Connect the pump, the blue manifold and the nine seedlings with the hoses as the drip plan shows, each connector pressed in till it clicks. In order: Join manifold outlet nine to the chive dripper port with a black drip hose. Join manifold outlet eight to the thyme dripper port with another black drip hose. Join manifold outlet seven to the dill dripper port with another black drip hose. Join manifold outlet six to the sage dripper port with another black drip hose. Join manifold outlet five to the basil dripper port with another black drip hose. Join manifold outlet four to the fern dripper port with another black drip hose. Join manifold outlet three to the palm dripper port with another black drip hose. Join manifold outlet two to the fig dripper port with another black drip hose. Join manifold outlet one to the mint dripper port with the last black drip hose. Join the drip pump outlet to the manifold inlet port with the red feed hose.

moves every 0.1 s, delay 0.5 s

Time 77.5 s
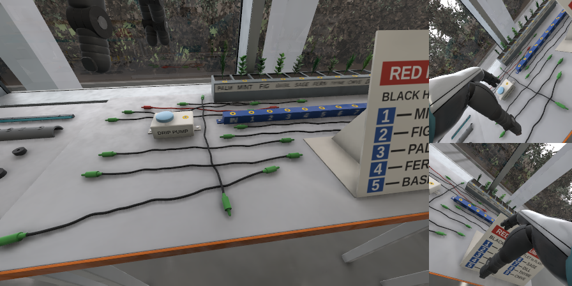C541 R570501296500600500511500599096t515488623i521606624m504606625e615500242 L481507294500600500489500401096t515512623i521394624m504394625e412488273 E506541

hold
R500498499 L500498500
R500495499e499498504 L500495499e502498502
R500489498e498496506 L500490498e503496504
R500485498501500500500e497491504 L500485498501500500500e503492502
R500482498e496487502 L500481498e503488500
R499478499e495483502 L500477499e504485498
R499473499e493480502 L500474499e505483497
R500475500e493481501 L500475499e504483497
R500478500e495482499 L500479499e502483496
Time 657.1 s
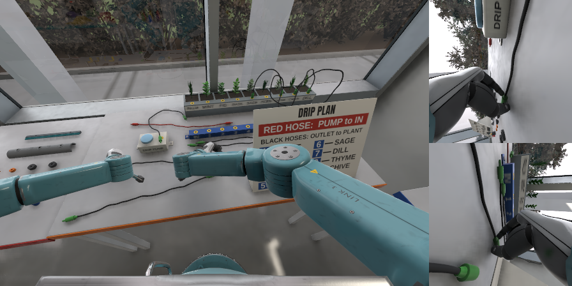C550 R509636342570571507498492600009t512530624i516564626m506543574e539575293 L392636332430571491520508402010t512471624i515435626m506456574e382571268 E500550

R500502500t503505500i501494500 Lt503495500i500506500
Rt503505500i501493500 Lt503493500i500506500
Rt503501500i501497499 Lt503493500i501507500
R500502500500500500500t503506498i501491497m500500499 Lt503498499i501504499
Rt504512496i503486494m500500497 Lt504492497i502509496m500500499
Rt504517494i503483493 Lt504486495i503514494m500500497
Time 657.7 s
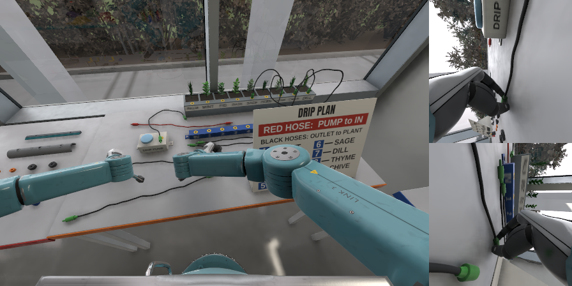C550 R509636342570571507498492600005t512532624i515560626m506543574e539575292 L392636332430571491520507402007t512469625i515439626m506456574e382571269 E500550

Rt504516495m500500497 Lt504483494i503517493
Rt503516495m500500497 Lm500500497
Ri503483494m500500497 Lm500500497
Rm500500497 Lt503485495m500500497
Lm500500497
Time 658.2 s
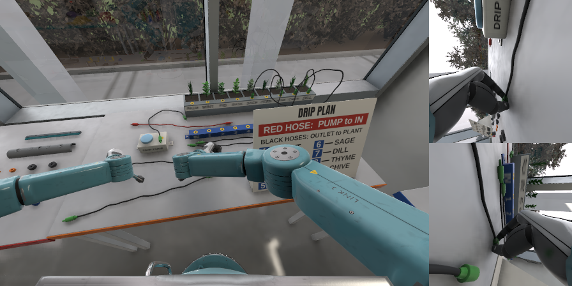C550 R509636342571570507498492600002t513533624i516557626m506543573e539575292 L392636332430571491520508402003t512467625i516442626m506456574e382571268 E500550

Rm500500497
Lm500500497
R498494499499499501500t504515496i503485494m500500497 L503495499
R495480500499499503500t503514496m500500497e510499504 L511483500499501498500t503487496i502515494m500500497
R495463504499499507500t503512497i502488496e518494509 L522472503499502495500t503489497i502512496m500500497
R499452508498497510500t503510497i501490496m500501498 L534471504499504492500t502493499i501508498
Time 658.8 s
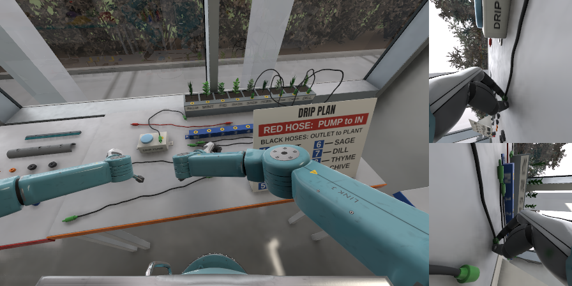C550 R509636342571570507498492600001t513534624i516557626m506544568e539575292 L392636332430571491520508402001t513465624i516443626m506456568e382571268 E500550

R504448512497496513500t503512497i501489496 L544475506498505490500t502494499i501507498m500499499
R509451514495495515500t503513496i501488495 L549483506497505489500
R512456516494495517500t503514496 L550489507497505489500i501507498m500500501e515502518
R513460517494495517500t503513496 L550492507497506489500i501506498e517502519
R514464517495495517500 L550492507498506488500m500501501e518503518
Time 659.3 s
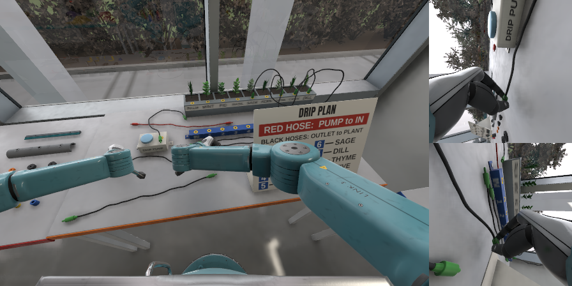C551 R507626343565575508496493600002t513533624i517556626m506544564e543574294 L399628332433574492518506402002t513466624i516443626m506456564e382569269 E500550

R515468517495496517500 L550493506497505487500e519504516
R515473518494497517500t502509497i501491497 L550492507497505486500e519504516
R515478519494499517500t502506498i501494498 L550490507497505485500e520503515
R515483519494500517500m500500501e518501496 L550490507497505485500t500494498m500500501e520503514
R515487519495500517500m500499502 L550488507497505485500
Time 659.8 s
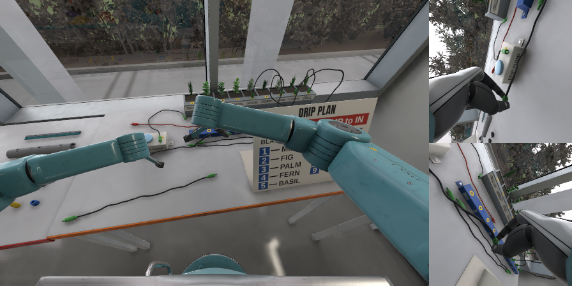C551 R511602351540592505488500599002t513533624i516556626m506545563e563564300 L426621336449586494508499400003t514467625i516443626m506456565e388569277 E500550

R516494519495501517500 L550487507497505484500
R516499520495502518500 L549486507497505483500
R516503520495503518500 L548486506497505482500t501493498i501507498
R515507520496504517500 L547485506497504482500
R515510519497505516500 L547485506497504482500t501492498i502508497m500500499e519502509
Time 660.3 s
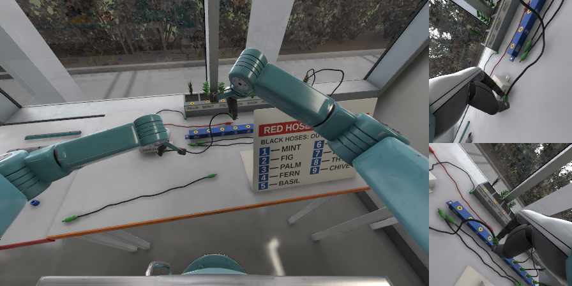C551 R518590360509599496484505599003t514533624i516557626m506545563e576560300 L453617339472596493498492400002t513467625i516442626m506456565e399571285 E500550

R515510518497506516500 L548487506498504481500t500493499i501507498e520502508
R515510517497507515500t500507498m500500501 L549489507498503481500t500492498i501508497
R514509517499508515500 L549491506498503482500t501491497i501509497m500499499
R513508515500508513500 L548494506498503483500t502490497i502511497m500499498
R513506513500508511500 L544496506499502484500t502488496i502511496
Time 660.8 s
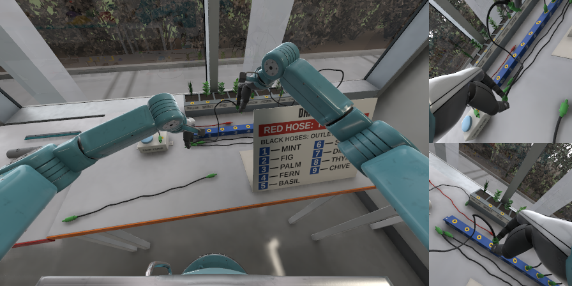C551 R525591370477597488487509599003t514533624i516557626m506544565e582563297 L480609342501599488486488402002t513467624i516442626m506456566e410573291 E500550

R509504509500506508500 L532498504499501488500t502487496i502513495
R504502504501503504500 L515500501
Lt501489497i501510496
Lt503493498i501507498
Lt503494499i501506499m500500501
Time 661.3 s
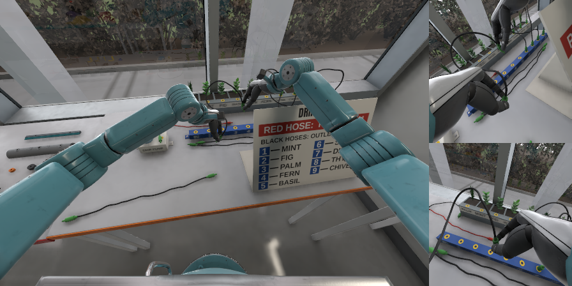C551 R532595379452587490497510599003t514533624i516557626m506544566e584568294 L507604345532593482477490403002t513467624i516443626m506455564e423575294 E500550

L500500500i501506498
Lm500501502
Rt499506498 Lt501493498i501507498
Re506492501
Re513484502
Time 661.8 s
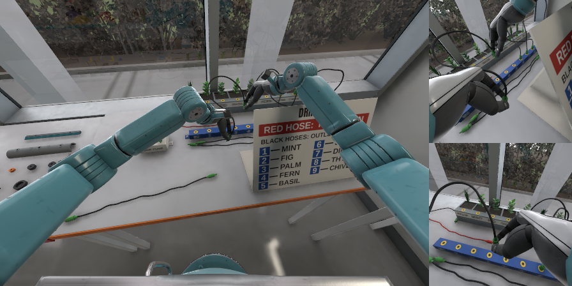C551 R533596380446584493501509600003t514533624i516557626m506544566e585570293 L514604345539590482476491403003t513467624i516443626m506455563e428577294 E500550

Re515479503
R500500500e513479503
Re511478503
Re509477502
Re507477502
